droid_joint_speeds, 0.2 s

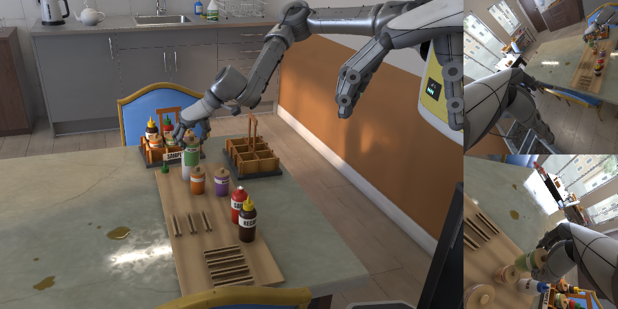R joints 68 61 -94 100 31 -48 65, 718 -302 206, 8 -27 -96, 97 26 0, 42, tips 14 21 134, 26 80 135, 7 80 135, -11 46 61. L joints 21 86 27 130 103 -93 25, 453 400 589, 0 0 -100, -91 42 0, 104, tips 9 10 133, 25 -112 135, 7 -113 135, -11 -113 131. Torso joints 837. Base. Camera 694 829 763, -8 -88 -47, -100 8 1

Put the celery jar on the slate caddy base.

[-0.23, 0.44, -0.01, 0.72, -0.44, -0.20, 0.32, 0.73, 0.000, 0.000, 0.000, 0.000, 0.000, 0.000, 0.000, 0.000, 0.000, 0.000, 0.000, 0.000, -0.02, -0.01, 0.00, 0.01, -0.02, 0.00, 0.00, 0.00, 0.000, 0.000, 0.000, 0.000, 0.000, 0.000, 0.000, 0.000, 0.000, 0.000, 0.000, 0.000, 0.007, 0.000, 0.000, 0.00]
